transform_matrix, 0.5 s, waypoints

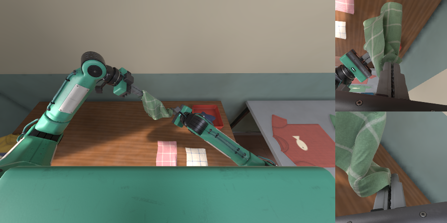R 523 -26 997, 73 51 -46, 68 -50 53, 2. L 514 132 1150, 20 -55 -81, 98 12 16, 2. Base. Head 0 54. Camera 127 0 1538, 58 0 -81, 0 -100 0
right matrix: -0.040 0.685 0.728 0.523 0.706 -0.496 0.505 -0.026 0.707 0.534 -0.464 0.997; gripper: 0.002
left matrix: -0.009 0.979 0.204 0.514 0.828 0.122 -0.547 0.132 -0.560 0.164 -0.812 1.150; gripper: 0.002
base: 0.000 0.000 0.000
head: 0.001 0.948

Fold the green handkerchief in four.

right matrix: 0.050 0.771 0.635 0.505 0.866 -0.350 0.357 -0.037 0.497 0.533 -0.685 1.052; gripper: 0.000
left matrix: -0.022 0.975 0.219 0.508 0.798 0.149 -0.584 0.159 -0.602 0.162 -0.782 1.119; gripper: 0.001
